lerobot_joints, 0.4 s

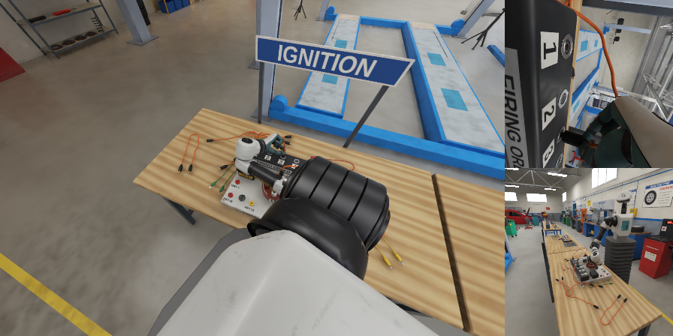R joints -4 29 88 -35 -104 33, 237 -560 129, -74 -43 -51, 50 -87 1, 0, tips 14 37 123, 16 57 125, 6 45 63, -10 42 56, -22 41 51. Torso joints 445. Base. Head -52 55. Camera 34 -62 736, 35 -45 -82, -79 -61 0
{"j1.pos": -4.3, "j2.pos": 28.7, "j3.pos": 88.2, "j4.pos": -35.1, "j5.pos": -103.6, "j6.pos": 33.0, "grip.pos": 0, "thumb_x.pos": 14.3, "thumb_y.pos": 36.8, "thumb_z.pos": 123.2, "index_x.pos": 16.0, "index_y.pos": 56.8, "index_z.pos": 125.2, "middle_x.pos": 6.3, "middle_y.pos": 44.7, "middle_z.pos": 63.1, "ring_x.pos": -9.9, "ring_y.pos": 41.8, "ring_z.pos": 56.3, "little_x.pos": -21.6, "little_y.pos": 41.3, "little_z.pos": 51.0, "t1.pos": 444.6, "forward.pos": 0.0, "left.pos": 0.0, "turn_left.pos": 0.0, "pan.pos": -52.3, "tilt.pos": 55.1}

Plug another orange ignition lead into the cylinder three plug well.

{"j1.pos": -4.2, "j2.pos": 27.5, "j3.pos": 85.9, "j4.pos": -35.5, "j5.pos": -101.9, "j6.pos": 34.3, "grip.pos": 0, "thumb_x.pos": 18.9, "thumb_y.pos": 66.4, "thumb_z.pos": 109.3, "index_x.pos": 22.1, "index_y.pos": 25.3, "index_z.pos": 108.8, "middle_x.pos": 6.3, "middle_y.pos": 44.8, "middle_z.pos": 62.9, "ring_x.pos": -10.0, "ring_y.pos": 42.0, "ring_z.pos": 56.2, "little_x.pos": -20.9, "little_y.pos": 40.6, "little_z.pos": 51.2, "t1.pos": 444.4, "forward.pos": -0.2, "left.pos": 0.0, "turn_left.pos": 0.0, "pan.pos": -52.3, "tilt.pos": 55.1}
